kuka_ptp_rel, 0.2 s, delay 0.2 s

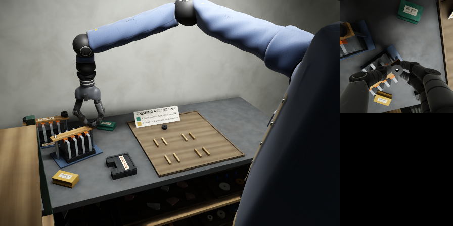R joints 101 24 -122 72 -67 18 -74, 943 -220 997, 0 0 -100, -84 -54 0, 19, tips 0 -22 176, 15 19 177, -15 20 178. Torso joints 817. Camera 97 611 1654, 41 -78 -46, -87 -49 5

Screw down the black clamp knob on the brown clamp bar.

PTP_REL {A1 -1.02, A2 0.66, A3 2.57, A4 -0.24, A5 -1.77, A6 -1.57, A7 18.13}
GRIP(4.3)
SET_torso({t1 -1.6})
